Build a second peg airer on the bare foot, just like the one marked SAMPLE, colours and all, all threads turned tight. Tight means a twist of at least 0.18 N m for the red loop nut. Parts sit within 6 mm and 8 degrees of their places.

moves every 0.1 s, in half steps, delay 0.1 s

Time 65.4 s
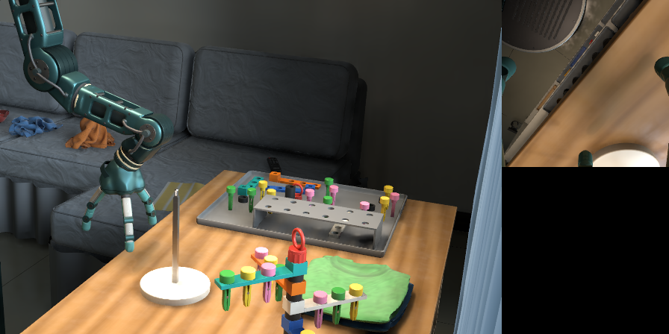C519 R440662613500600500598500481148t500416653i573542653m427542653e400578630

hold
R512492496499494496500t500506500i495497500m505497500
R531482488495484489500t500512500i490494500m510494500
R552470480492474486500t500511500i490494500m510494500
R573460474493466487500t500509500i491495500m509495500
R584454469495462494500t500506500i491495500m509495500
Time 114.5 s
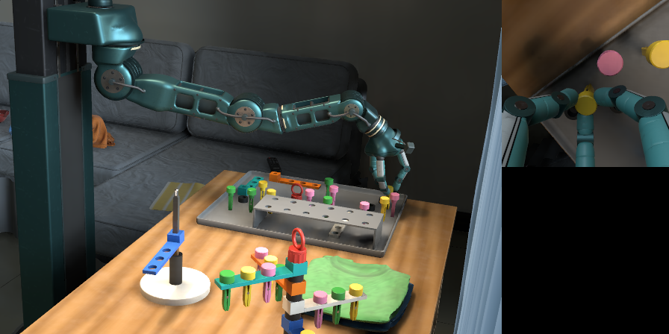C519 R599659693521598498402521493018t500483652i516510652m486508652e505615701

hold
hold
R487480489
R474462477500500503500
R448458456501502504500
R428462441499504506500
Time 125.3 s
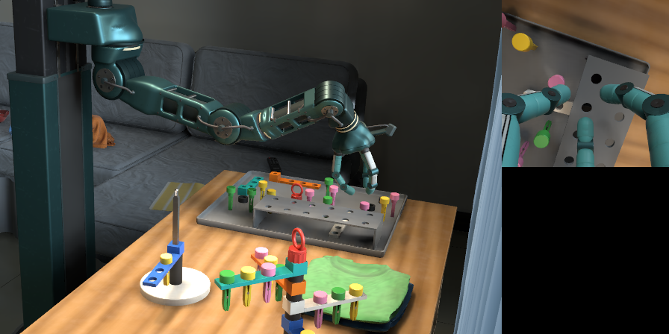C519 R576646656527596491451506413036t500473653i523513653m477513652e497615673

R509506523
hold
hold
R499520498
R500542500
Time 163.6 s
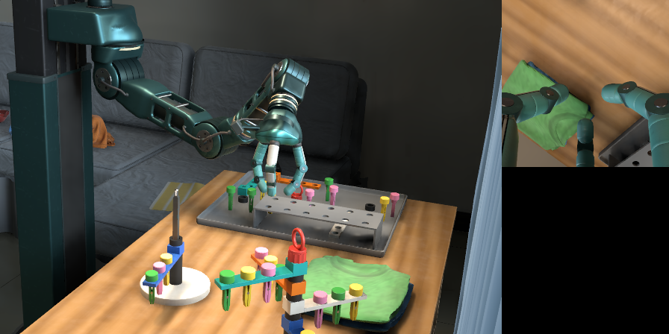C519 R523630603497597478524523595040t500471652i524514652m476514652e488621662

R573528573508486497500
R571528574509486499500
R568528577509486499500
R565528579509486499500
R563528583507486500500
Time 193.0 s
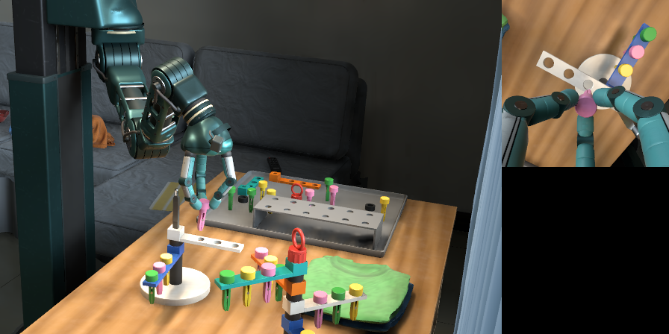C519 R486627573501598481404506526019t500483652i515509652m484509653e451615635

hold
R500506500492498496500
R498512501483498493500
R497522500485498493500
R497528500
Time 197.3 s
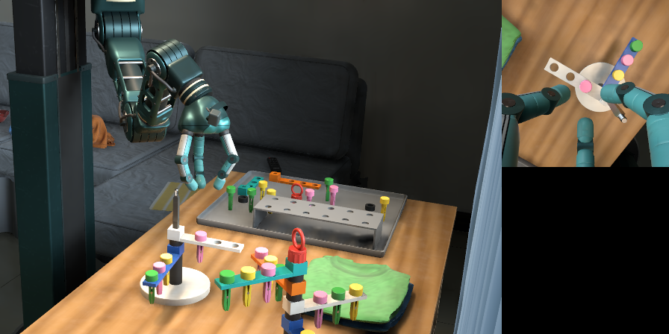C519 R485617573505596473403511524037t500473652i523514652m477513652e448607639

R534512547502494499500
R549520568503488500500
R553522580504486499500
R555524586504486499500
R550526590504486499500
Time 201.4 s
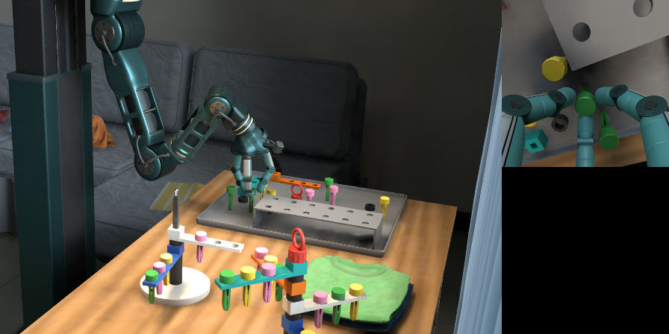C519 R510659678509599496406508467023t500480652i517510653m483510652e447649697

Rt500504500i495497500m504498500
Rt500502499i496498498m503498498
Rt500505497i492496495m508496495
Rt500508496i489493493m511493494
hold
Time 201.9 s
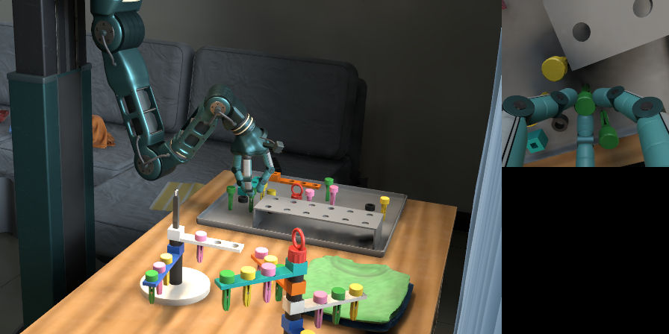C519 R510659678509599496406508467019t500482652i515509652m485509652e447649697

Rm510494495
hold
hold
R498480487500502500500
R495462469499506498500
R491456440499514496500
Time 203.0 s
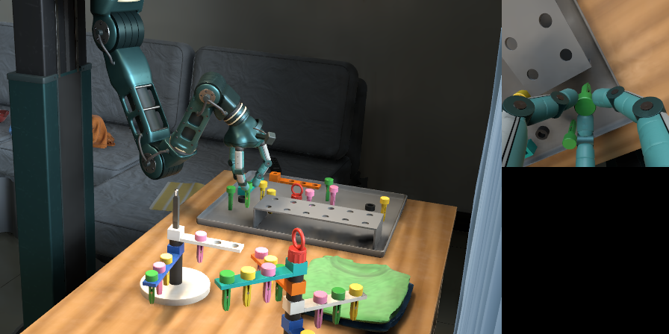C519 R507646656512599494402510482018t500482652i515509652m485509652e453643683

R492470400500518503500
R492472397501516502500
R494472396501516502500
R491474395501516504500
R489476397501514504500
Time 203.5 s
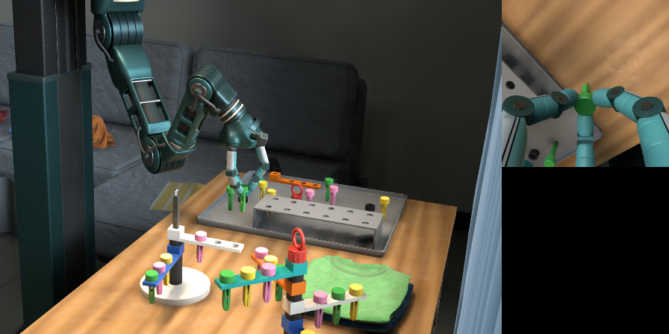C519 R504639628509599493400509499018t500482652i515509652m485509652e456633666

R489476397501514502500
R489476397501512502500
R487478396500512500500
R482478397500512500500
R480480398501512502500
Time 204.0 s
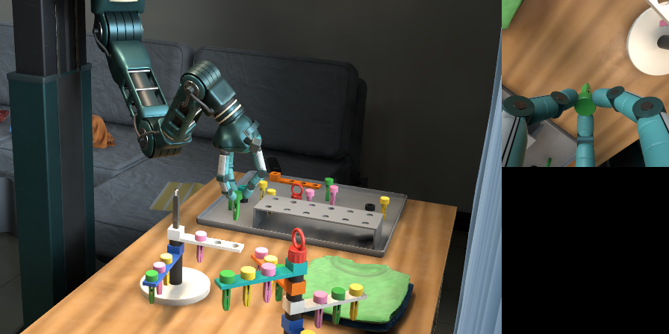C519 R501632600505600495401505511018t500482652i515509652m485509652e456618650

R478480398501512502500
R476480402498512501500
R476484416498510501500
R480488435500506500500
R490492465
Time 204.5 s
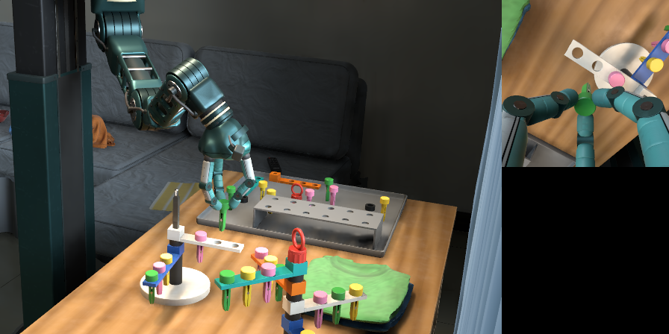C519 R494628575502600497402503522018t500482652i515509652m485509652e453597636

hold
R502500499497500500500
hold
R500502500
R500508500496500495500
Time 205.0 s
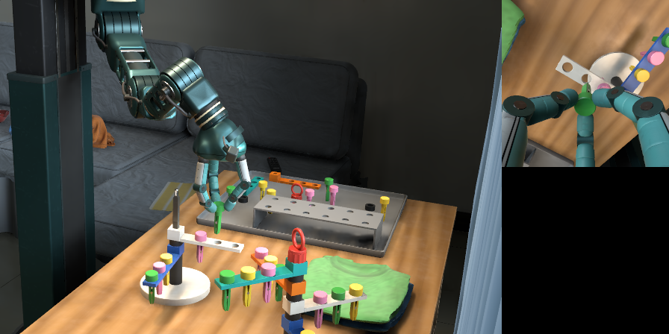C519 R493626570503600496403504523018t500482652i515509652m485509652e451592634

R497516500494500492500
R497522500
R500528500
R501538502
R501546502
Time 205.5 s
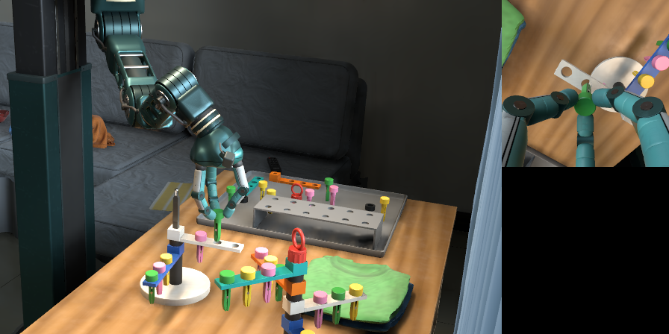C519 R492631570506600493403508523018t500482652i515509652m485509652e450598635

R500548500
R500546500t500508496i490494495m509493495
R500528500m509493495
Rm509493495
R500500500i490493495m509493495
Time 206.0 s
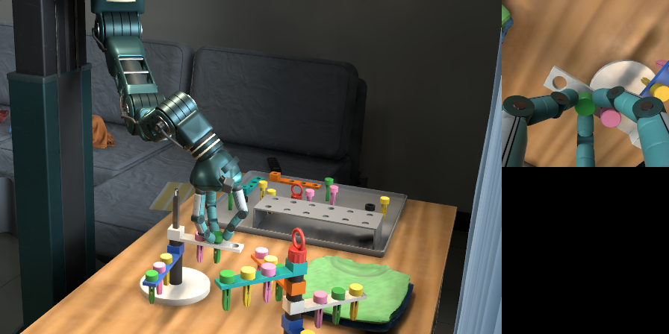C519 R493642570506600494403508523018t500483652i515509652m485509652e449603637

Ri490493495m509493495
Rt500506497i493495496m507495496
R500502500t500502499i497498499m502498499
Rt500499500i501500500m499500500
Rt500499500m499501500
Rt500498500i502501500m498501500
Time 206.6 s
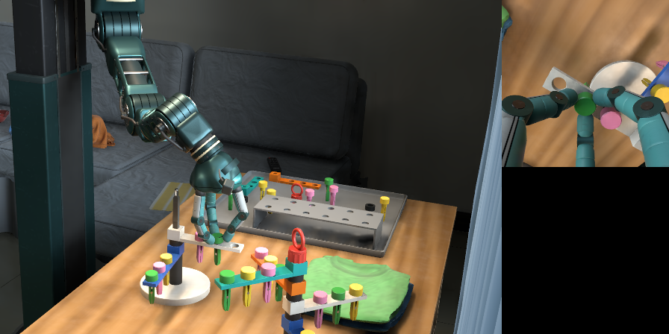C519 R493643570506600493403508523021t500481652i516509653m484509652e449603637

R500496500t500498500m498501500
R500488500t500494500i506503500m495503500
R500470500t500494500i506503500m494503500
R505454506
R523460532500498500500
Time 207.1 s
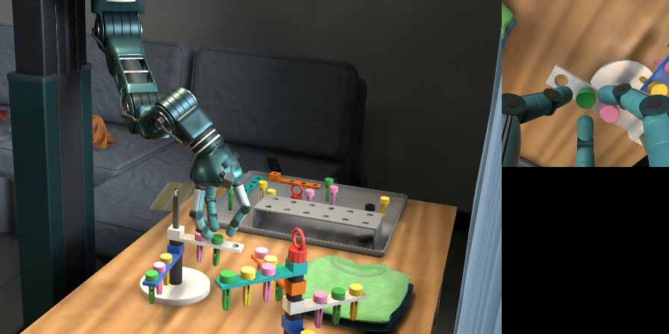C519 R493638570506600493403508523033t500475652i521512653m479512652e449602637

R546476560500494500500
R559496578501492502500t500499501
R561506587503492500500
R557512589503492500500
R554512592503492500500
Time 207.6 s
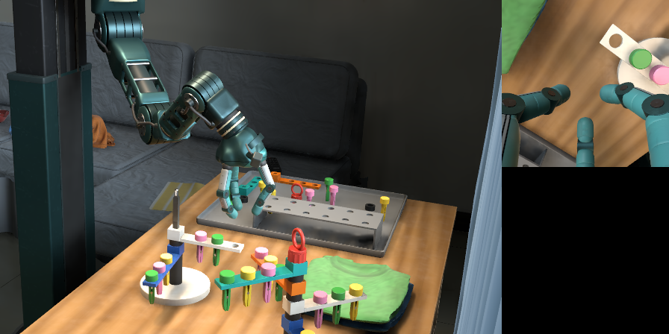C519 R506635588507600494402508517037t500473653i523513653m477513652e456609644

R549510595503492500500
R546510598503492500500
R543510600501492502500
R538512601502492503500
R532512603504490502500
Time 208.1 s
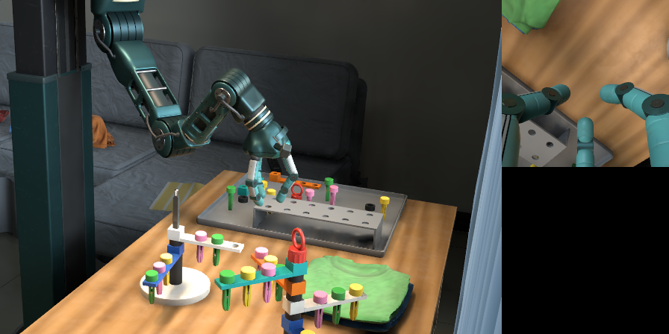C519 R518638613506600495401507510037t500473653i523513653m477513652e463621657

R528512603503490500500
R522512602501492502500
R519512605501492502500
R513512607502490503500
R509512607504490502500
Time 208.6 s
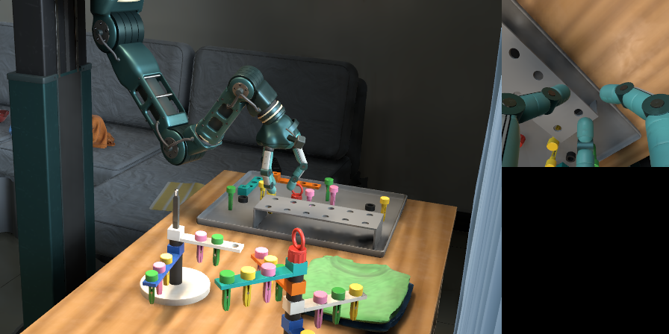C519 R525641641505600497400505502037t500473653i523513653m477513652e467630672

R501512608503490500500
R496514607501490502500
R490514606502490503500
R485512605502490503500
R479512604501490502500
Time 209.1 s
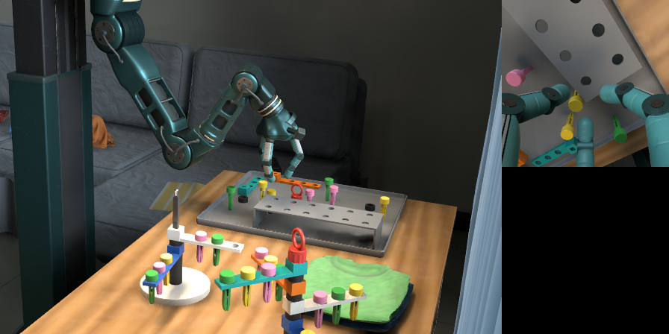C519 R524644670504600499400504493037t500473653i523513653m477513652e467638687

R476514599501490502500
R474512583501490502500
R477508564501492502500
R487506537
hold
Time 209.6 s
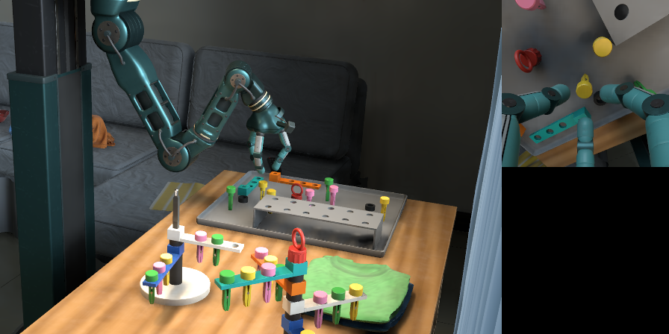C519 R518647692503600499401503485037t500473653i523513653m477513652e462643699

hold
hold
hold
R500522500501500504500
R500544500502500506500
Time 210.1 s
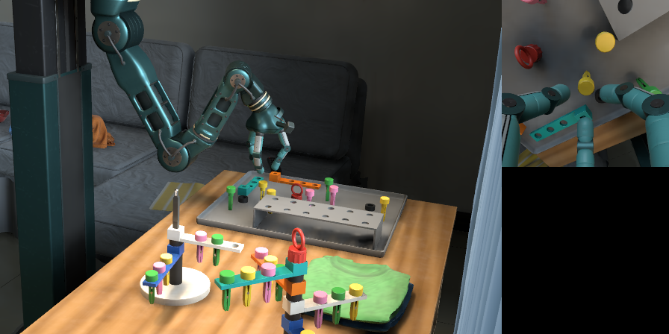C519 R518648693503600499401503485037t500473653i523513653m477513652e461644700

R500554500
R500548500
R500530500
hold
hold
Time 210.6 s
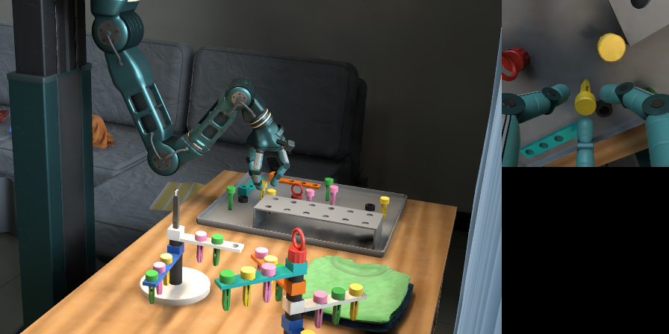C519 R518659693500600500401500485037t500473653i523513653m477513652e455647702

hold
Rt500506500i495497500m504498500
hold
Rt500506500i495497500m504498500
Rt500506500i495497500m504498500
Rt500506500i495497500m504498500
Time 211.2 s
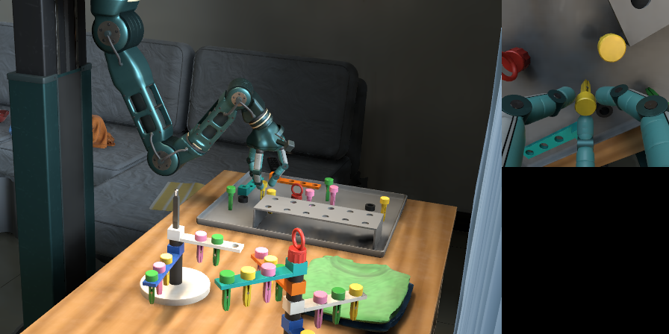C519 R518659693500600500401500485026t500480653i518510653m481511652e455647702

Rt500506500i495497500m504498500
Rt500502499i498499499m501499499
Rt500504497i494497496m505497497
Rt500507496i490494494m510495495
Rt500509496i488493494m511493495
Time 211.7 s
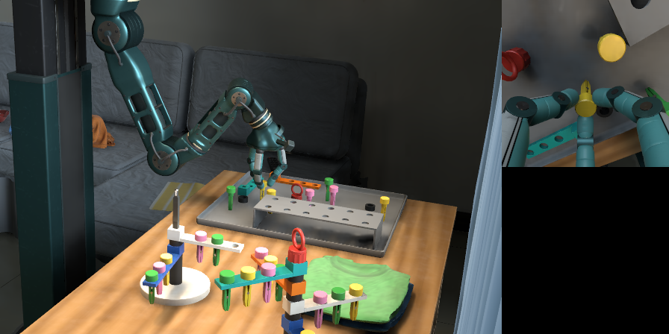C519 R518659693500600500401500485019t500484652i515509652m483510652e455647702

hold
Rm511494495
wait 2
R500470500499500498500
R500440497498500494500
R507420483496502488500
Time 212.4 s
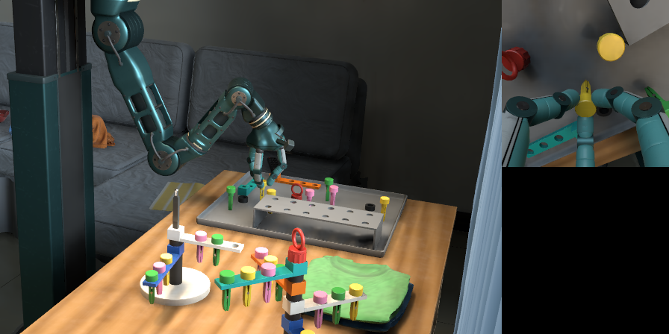C519 R518656693501600500401501485018t500484652i514508652m483510652e456647702

R513416463497504485500
R523428436497506490500
R531446413498508494500
R532458401499510498500
R527462397498510501500
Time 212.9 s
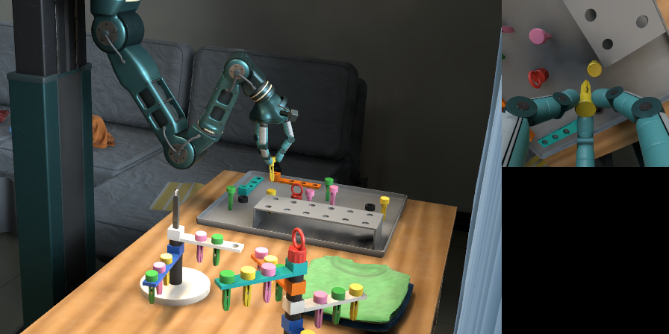C519 R522637680510599497401510489018t500484652i514508652m483510652e468638692

R520466394498508501500
R514468393497508500500
R507472391497510500500
R502476390497510500500
R496480389498510501500
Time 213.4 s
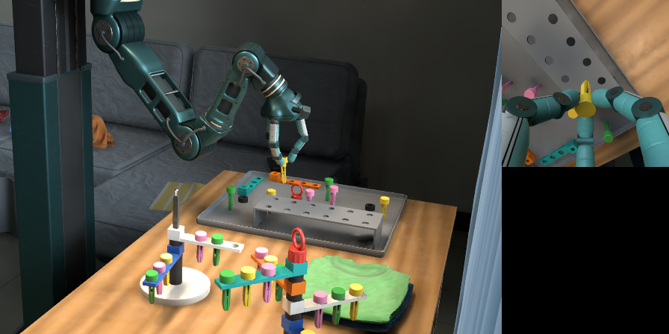C519 R527628651509599495400509497018t500484652i514508652m483510652e473627675

R492482390497508500500
R486486389497508500500
R479490389497508500500
R476494392498508501500
R470498393498510501500
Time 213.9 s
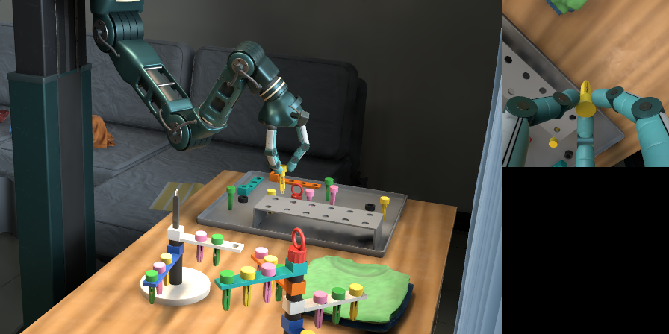C519 R524624622508599494400508505018t500484652i514508652m483510652e471616659

R465500394497510500500
R460502393497508500500
R455504397497508500500i489495494
R450506400498508501500
R447506403498508501500i489495494
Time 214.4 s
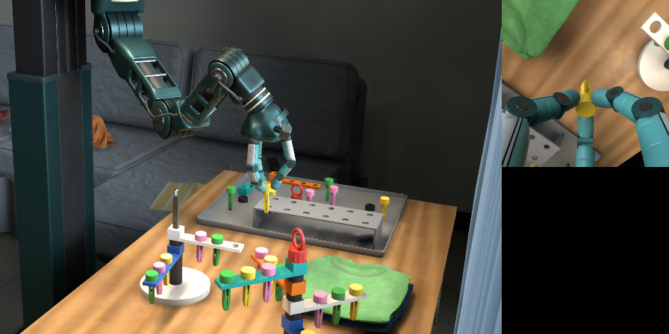C519 R514625593506600492401507513018t500484652i514508652m483510652e464605646

R445506407497506500500i489495494
R450508420497506500500i489495494m511493494
R461506439i489495495
R479502468i489495495
R493500490497502500500i489495495
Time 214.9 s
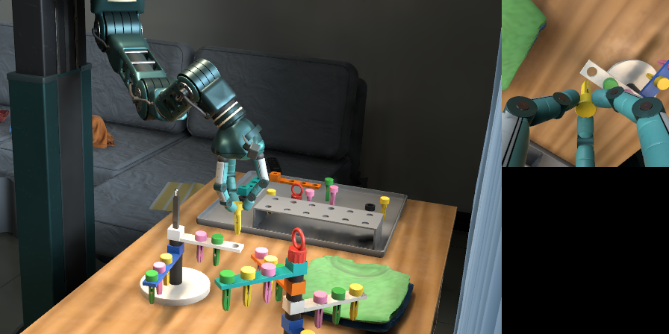C519 R501627571505600492402507518018t500484652i514508652m483510652e455592636

R500500500i489495495
Ri489495495
Ri489495495
Ri489495495
R502504499503500500500i488495495
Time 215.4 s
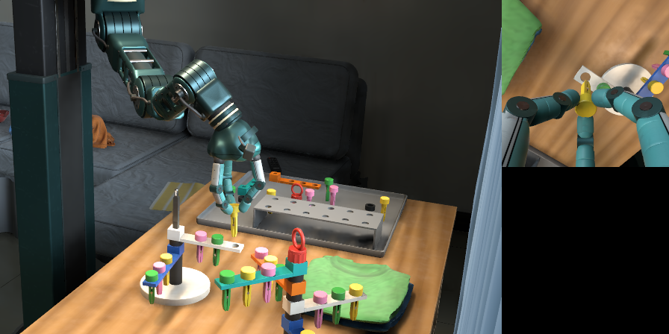C519 R500627569505599491402507519018t500484652i514508652m483510652e455592635

R502510496i488495495
R503516493503500500500i488495494
R502524496i489495494
R502532496i489495494
R502540496i489495495
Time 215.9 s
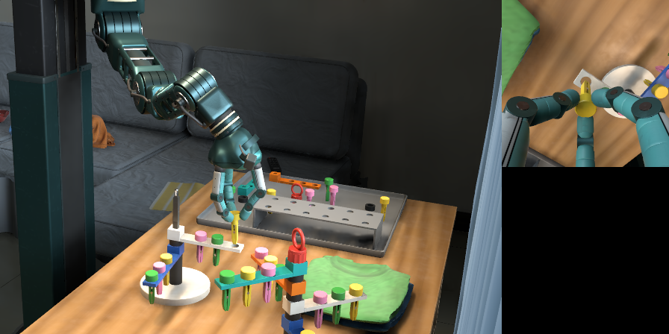C519 R501631568505600493402506519018t500484652i514508652m483510652e455590635

R502546496i489495495
R502550496i489495495
R502540496i488495494
R502518499i488495494
Ri488495494
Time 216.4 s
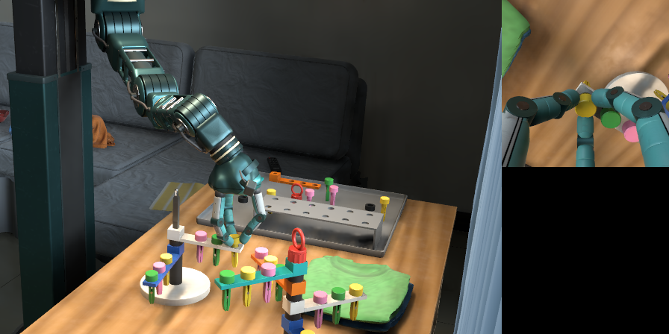C519 R501642567505600493402506519018t500484652i514508652m483510652e455591635

Ri488496494
Ri488496494
Rt500504498i494498497m506497497
R500502500t500501500i500500501m501500500
Rt500499500i501500500m499500500
Rt500498500i501501500m499501500
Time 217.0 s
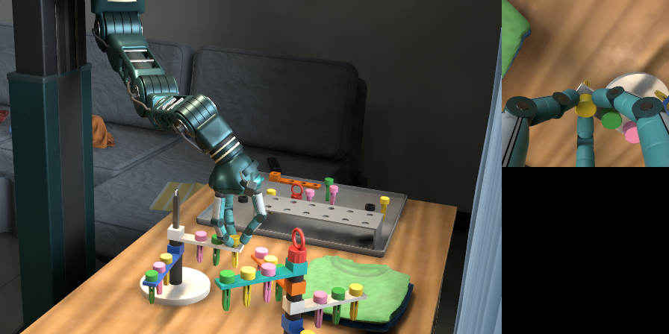C519 R501642567505600493402506519019t500484652i515509653m483510652e455592635

R500498500t500498499i501501499m498501499
R500494500t500497500i502501500m498501500
R500480500t500491500i508504500m493504500
R500458503t500491500
R518454514m496502500
